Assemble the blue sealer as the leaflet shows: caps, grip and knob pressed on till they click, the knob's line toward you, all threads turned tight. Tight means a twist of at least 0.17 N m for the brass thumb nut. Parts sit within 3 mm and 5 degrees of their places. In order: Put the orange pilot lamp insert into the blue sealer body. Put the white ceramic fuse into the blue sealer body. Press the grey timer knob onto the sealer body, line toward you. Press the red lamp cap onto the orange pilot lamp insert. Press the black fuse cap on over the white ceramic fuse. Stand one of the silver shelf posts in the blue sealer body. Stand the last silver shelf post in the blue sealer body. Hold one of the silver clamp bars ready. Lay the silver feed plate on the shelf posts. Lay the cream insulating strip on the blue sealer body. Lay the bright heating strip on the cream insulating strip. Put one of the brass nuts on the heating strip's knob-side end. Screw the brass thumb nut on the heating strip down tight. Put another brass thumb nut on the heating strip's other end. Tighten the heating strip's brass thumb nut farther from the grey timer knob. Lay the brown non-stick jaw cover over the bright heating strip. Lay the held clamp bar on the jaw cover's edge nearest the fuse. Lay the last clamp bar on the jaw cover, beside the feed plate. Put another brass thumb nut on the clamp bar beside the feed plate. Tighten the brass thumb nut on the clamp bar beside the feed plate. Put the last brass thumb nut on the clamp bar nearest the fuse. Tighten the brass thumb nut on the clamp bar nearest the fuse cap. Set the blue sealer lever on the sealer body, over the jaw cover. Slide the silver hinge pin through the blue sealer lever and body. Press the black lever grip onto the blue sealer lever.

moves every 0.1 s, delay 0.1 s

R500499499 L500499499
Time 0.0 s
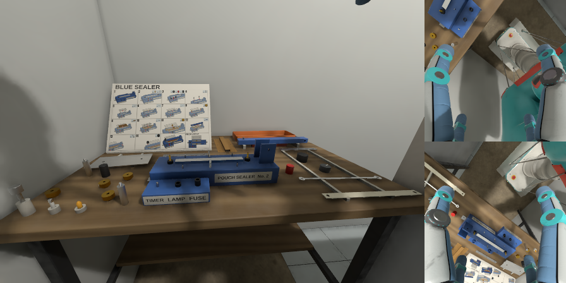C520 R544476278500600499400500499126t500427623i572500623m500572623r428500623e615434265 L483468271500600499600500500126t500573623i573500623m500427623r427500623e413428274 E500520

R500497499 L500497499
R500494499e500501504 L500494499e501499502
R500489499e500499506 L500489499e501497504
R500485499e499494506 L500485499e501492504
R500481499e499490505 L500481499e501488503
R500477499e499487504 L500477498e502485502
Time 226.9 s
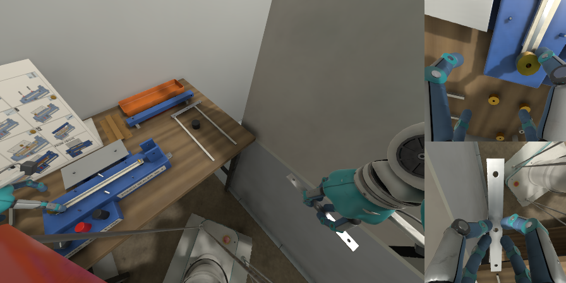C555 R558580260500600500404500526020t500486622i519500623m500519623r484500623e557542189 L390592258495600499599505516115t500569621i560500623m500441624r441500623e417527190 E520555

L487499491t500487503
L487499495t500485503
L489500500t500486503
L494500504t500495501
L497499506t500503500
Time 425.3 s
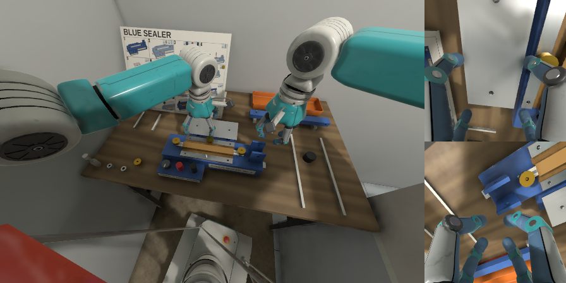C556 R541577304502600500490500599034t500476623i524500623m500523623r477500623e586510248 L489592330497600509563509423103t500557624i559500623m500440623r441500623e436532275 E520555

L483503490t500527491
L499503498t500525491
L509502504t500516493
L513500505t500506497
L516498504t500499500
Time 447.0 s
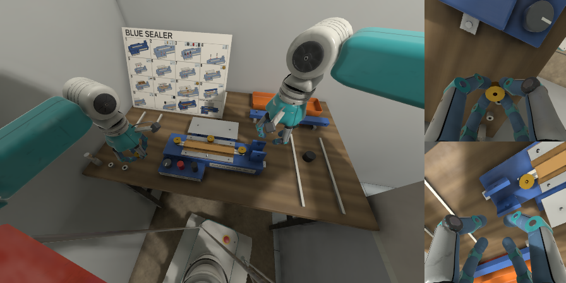C555 R542576305502600500490500599034t500476623i524500623m500523623r477500623e587511250 L443594302500600500585500447019t500516623i516500623m500483623r483500623e410540236 E520555

L555475500500513500500t500492496i489500495m500513494
L560482500500513499500r512500494e529503524
L563489499500513500500t500491496
L562494499500513500500m500514493
L559498499500513499500i488500494r512500494
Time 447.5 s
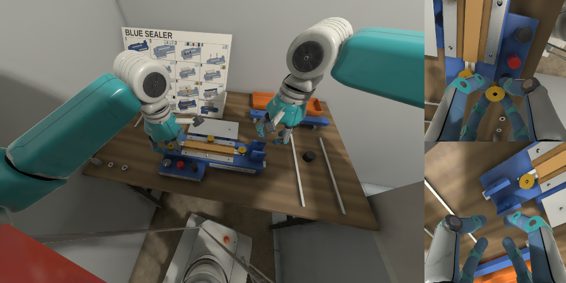C555 R542576305502600500490500599034t500476623i524500623m500523623r477500623e587511250 L477584302500600500568500427019t500516623i516500623m500484623r484500623e429542249 E520555

L552503499500512499500
L540506499500509500500r513500494
L527507499500505500500t500491495
L514504499
hold
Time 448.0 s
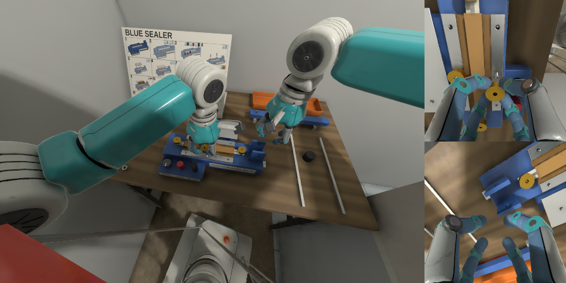C555 R542576305502600500490500599034t500476623i524500623m500523623r477500623e587511250 L496587301500600500557500418019t500516623i516500623m500484623r484500623e440540255 E520555

hold
hold
hold
hold
L499501499
L499502498
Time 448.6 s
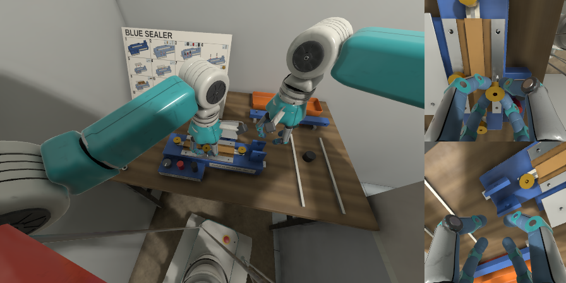C555 R542576305502600500490500599034t500476623i524500623m500523623r477500623e587511250 L496588301500600500558500418019t500516623i516500623m500484623r484500623e441540255 E520555

L499503497
L499503497
L499504498
L500504499
L500503500
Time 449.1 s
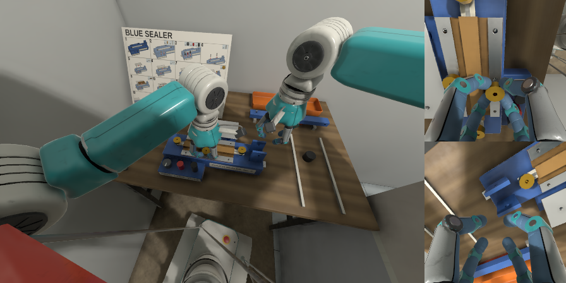C555 R541576305502600500490500599034t500476623i524500623m500523623r477500623e587511250 L496590301500600500558500418019t500516623i516500623m500484623r484500623e441540254 E520555

L500503500
L500503500
L500504499
L500499500
hold
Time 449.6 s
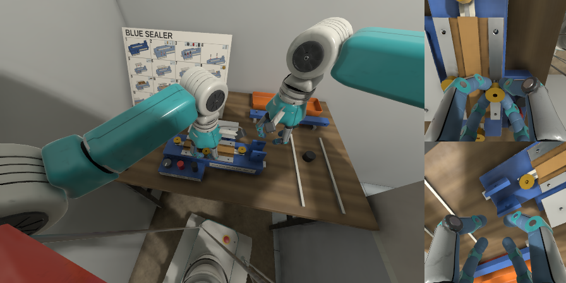C555 R542576305502600500490500599034t500476623i524500623m500523623r477500623e587511250 L496591301500600500558500418019t500516622i516500622m500484623r484500623e441540254 E520555

hold
hold
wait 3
L500501499
L500502499
L500504499
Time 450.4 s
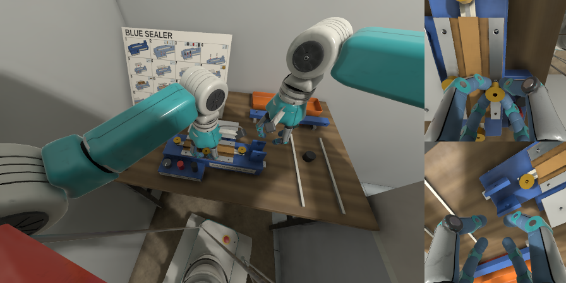C555 R542576305502600500490500599034t500476623i524500623m500523623r477500623e587511250 L496591301500600500558500418019t500516622i516500622m500484623r484500623e441540254 E520555

L500506499
L500499500
L499498499t500492497r514500493
hold
hold
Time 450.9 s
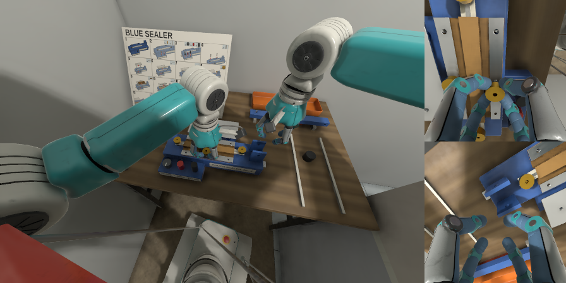C555 R541576305502600500490500599034t500476623i524500623m500523623r477500623e587511250 L496591301500600500558500418019t500516623i516500622m500484623r484500623e441540254 E520555

hold
hold
hold
hold
L499501499
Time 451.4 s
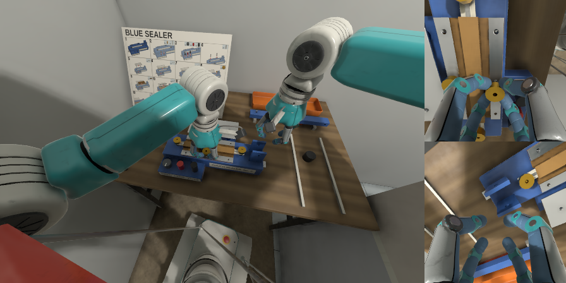C555 R541576305502600500490500599034t500476623i524500623m500523623r477500623e587511250 L496591301500600500558500418019t500516623i516500622m500484623r484500623e441540254 E520555

hold
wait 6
L500500499
L500498499
L499499498
L499498499
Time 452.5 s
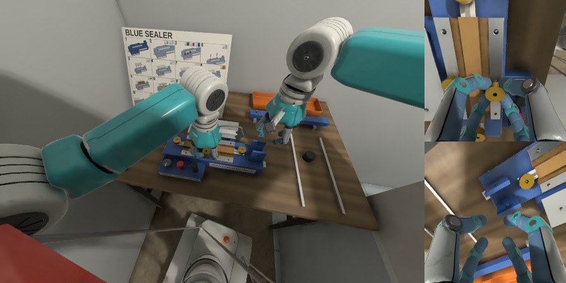C555 R542576305502600500490500599034t500476623i524500623m500523623r477500623e587511250 L496591301500600500558500418019t500516623i516500622m500484623r484500623e441540254 E520555

L499497500
L499498500
L499500500
L499501499
L500501499
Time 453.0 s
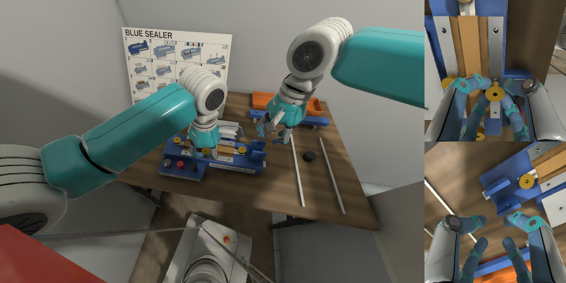C555 R542576305502600500490500599034t500476623i524500623m500523623r477500623e587511250 L496591301500600500558500418019t500516623i516500622m500484623r484500623e441540254 E520555

hold
hold
L500499500
L501499501
hold
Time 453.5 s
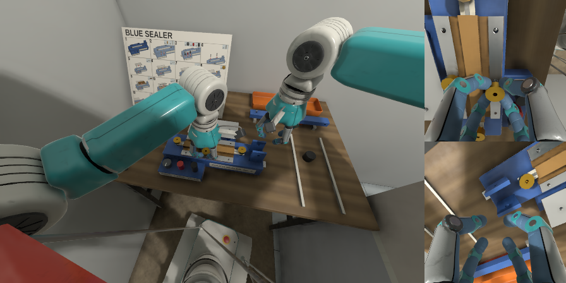C555 R542576305502600500490500599034t500476623i524500623m500523623r477500623e587511250 L496591301500600500558500418019t500516623i516500622m500484623r484500623e441540254 E520555

L502498500
L502497499
hold
L501497499
L500497498
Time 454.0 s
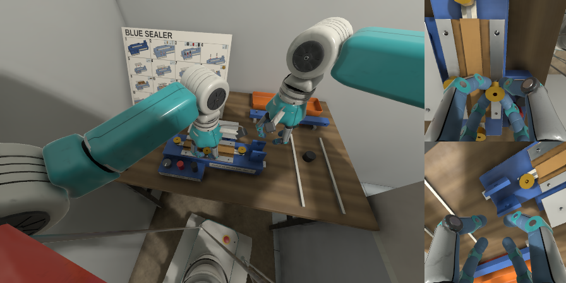C555 R541576305502600500490500599034t500476623i524500623m500523623r477500623e587511250 L496591301500600500558500418019t500516623i516500622m500484623r484500623e441540254 E520555

L500498499
L500500499
L500501499
L500501499
hold
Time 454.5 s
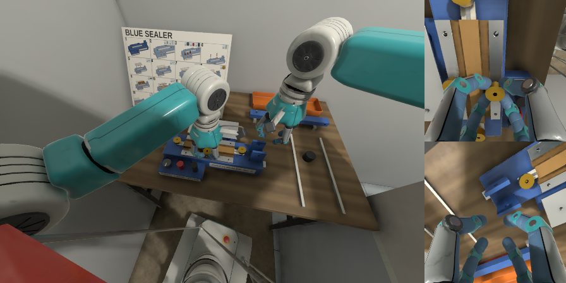C555 R542576305502600500490500599034t500476623i524500623m500523623r477500623e587511250 L497591301500600500558500418019t500516623i516500622m500484623r484500623e442540254 E520555

L500500500
L500501500
hold
L500501499
hold
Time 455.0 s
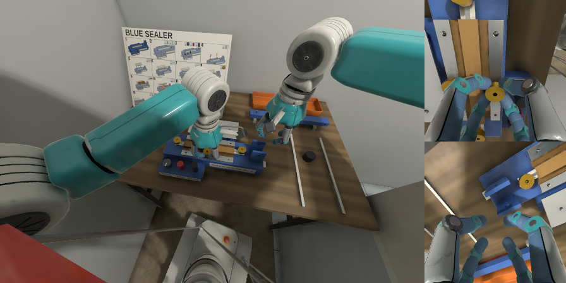C555 R542576305502600500490500599034t500476623i524500623m500523623r477500623e587511250 L497591301500600500558500418019t500516623i516500622m500484623r484500623e442540254 E520555

hold
hold
L500500500
hold
L500500500
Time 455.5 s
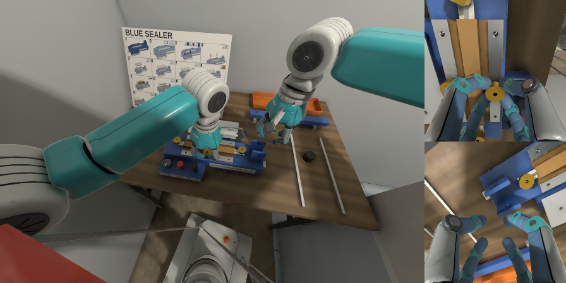C555 R542576305502600500490500599034t500476623i524500623m500523623r477500623e587511250 L497592301500600500558500418019t500516623i516500622m500484623r484500623e442540254 E520555

L500500499
L500501499
L500501499
hold
L500500500
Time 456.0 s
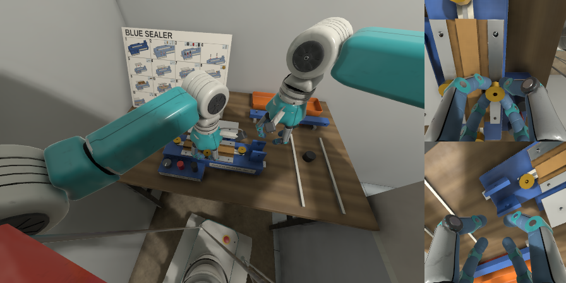C555 R542576305502600500490500599034t500476623i524500623m500523623r477500623e587511250 L497593301500600500558500418019t500516623i516500622m500484623r484500623e442540253 E520555

L500501500i488501495r513501494
L499501500501500501500i488501495r513501494
L500500499i488501494r513501493
L500500500t500491496i489501494r513501493
L500501500i489501494r513501493
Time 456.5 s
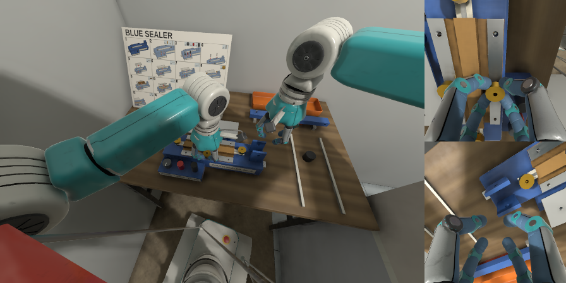C555 R542576305502600500490500599034t500476623i524500623m500523623r477500623e587511250 L496594301499600500558501418019t500516623i516500622m500484623r484500623e442540253 E520555

Li489501495r513501494
L499501499i489501495r513501494
Li489501495r513501494
Li489501495r513501494
Li489501495r513501494
Li489501495r513501494
L500499500i489501495r513501494
Li489501495r513501494
Li489501495r513501494
Li489501495r513501494
Li489501495r513501494
Lt500492496i490501495m500513494r512501494
Lt500496498i495501498m500506497r506501497
L500498499t500501500i501500500m500499500r499500500
L500497499t500502500i502500500m500498500r498500500
L500497500t500503500i503500500m500497500r497500500
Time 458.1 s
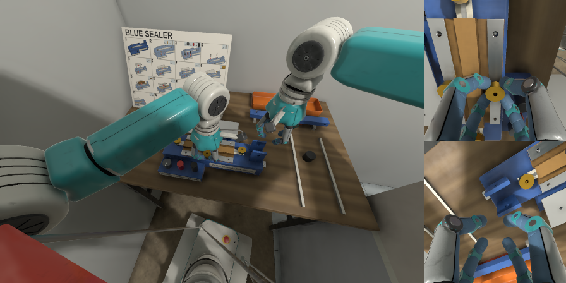C555 R542576305502600500490500599034t500476623i524500623m500523623r477500623e587511250 L496593301499600501558501418022t500518623i518500623m500482624r482500623e442540253 E520555

L500496500501502500500t500504500i504500500m500497500r497500500
L500496500501505500500t500509500i509500500m500491500r491500500
L499497501501507500500t500516500i517500500m500483500r483500500
L500497502501507500500t500522500i524500501m500477500r477500500
L500497502501507500500t500526500i528500501m500473500r473500500
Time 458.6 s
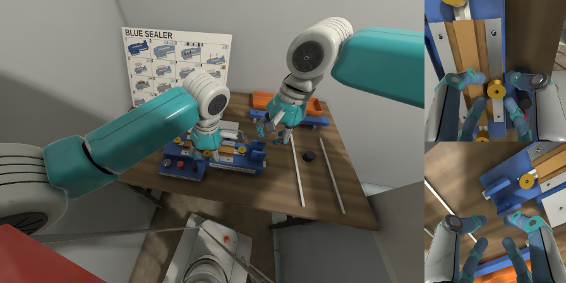C555 R542576305502600500490500599034t500476623i524500623m500523623r477500623e587511250 L496592301499600502550502414055t500535624i533500623m500467624r466500623e441540254 E520555

L500497502502507500500t500525500i527500500m500474500r474500500
L500498502502507500500i517500499m500482499
L500498502501507501500i509500499
L501498502501507501500
L501498502501507500500
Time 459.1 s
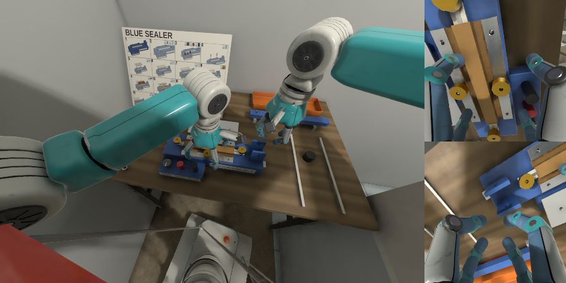C555 R542576305502600500490500599034t500476623i524500623m500523623r477500623e587511250 L497592303499600505539505408105t500559624i559500623m500441623r441500623e439539257 E520555

L500498502501507500500
L500498502502507500500
L500498502502507500500
L500498503501507500500
L500498503501507500500
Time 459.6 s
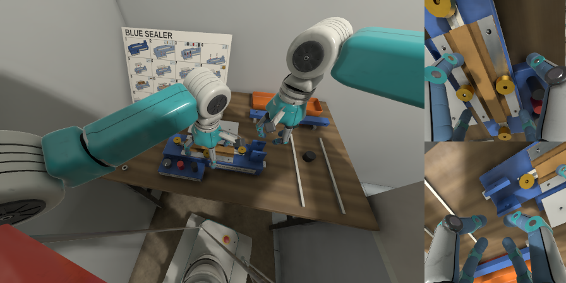C555 R542576305502600500490500599034t500476623i524500623m500523623r477500623e587511250 L497591304499600508527507404105t500559624i559500623m500441623r441500623e438539258 E520555

L500498502501507500500
L500498502501507500500
L501498503502507500500
L501498503502507500500
L500498503501507501500
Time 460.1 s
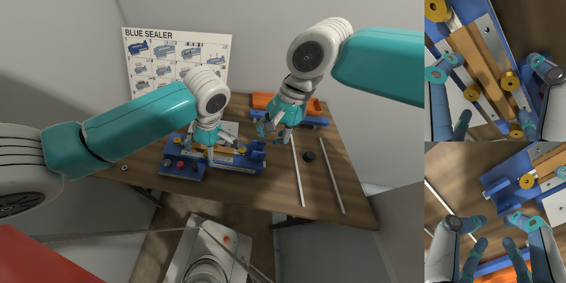C555 R542576305502600500490500599034t500476623i524500623m500523623r477500623e587511250 L497591306500599510513510401105t500559624i559500623m500441623r441500623e437539261 E520555

L500498503501507501500
L500498502501507500500
L500498502501507500500
L500498502502507500500
L500498503502507500500
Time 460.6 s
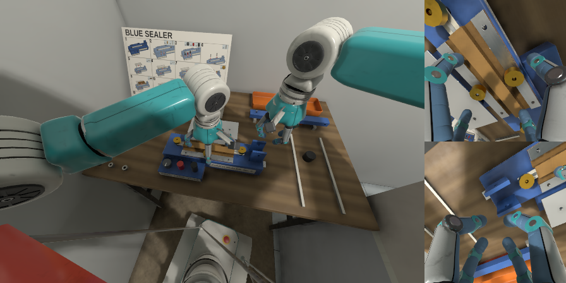C555 R542576305502600500490500599034t500476623i524500623m500523623r477500623e587511250 L497590308501599513500513401105t500559624i559500623m500441623r441500623e435538263 E520555

L501499503501506500500
L501500503501507500500
L500501503501507500500
L500501503501507500500
L500500503502507500500
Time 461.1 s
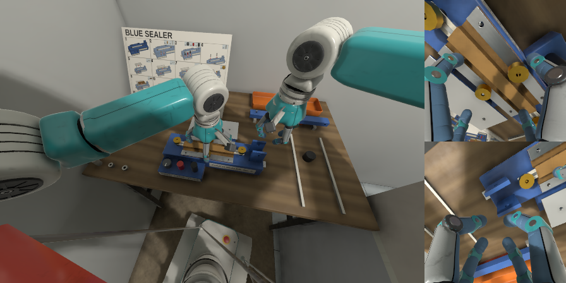C555 R542576305502600500490500599034t500476623i524500623m500523623r477500623e587511250 L498591310503599514487515402105t500559624i559500623m500441623r441500623e434537266 E520555

L498500508501505500500
L494499516
L493499518t500499500
L495498516t500494501
L499498513t500490501
